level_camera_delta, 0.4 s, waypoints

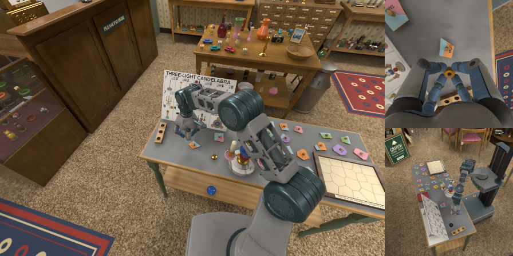R -27 703 543, 0 100 0, -99 0 -17, 22, tips 0 -20 157, 21 0 157, 0 21 157, -20 0 157. Base. Head 8 50. Camera 787, 0 77 64, 100 0 0

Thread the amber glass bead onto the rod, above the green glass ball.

R567435469499503500485t500507497i488500495m500489495r512500494 B500500500 E499500
